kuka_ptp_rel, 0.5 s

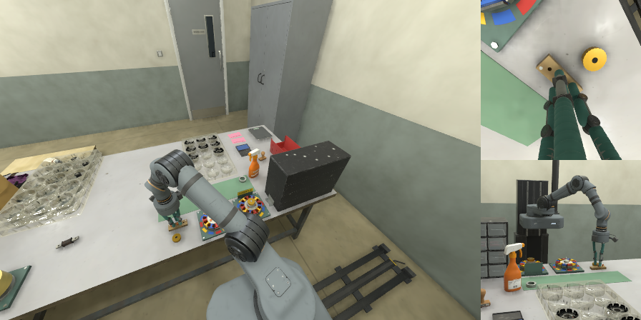R joints -15 -22 53 91 -11 42 115, 546 287 36, 0 0 -100, -100 0 0, 24. Torso joints 759. Base. Camera 19 138 821, 71 -28 -64, -37 -93 0

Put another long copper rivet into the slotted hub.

PTP_REL {A1 -0.06, A2 0.08, A3 0.57, A4 -0.27, A5 0.08, A6 -0.30, A7 0.08}
GRIP(0.0)
